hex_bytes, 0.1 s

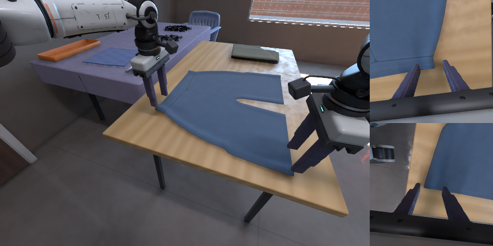R 273 321 233, 4 100 9, 28 -10 96, 56. L -93 318 489, 4 100 9, -44 10 -90, 58. Base. Head 11 42. Camera 388, 0 67 74, 100 0 0

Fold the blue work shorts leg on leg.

7F980582F7F47FD8699017DC7C484A8088027B18B1800800800800800
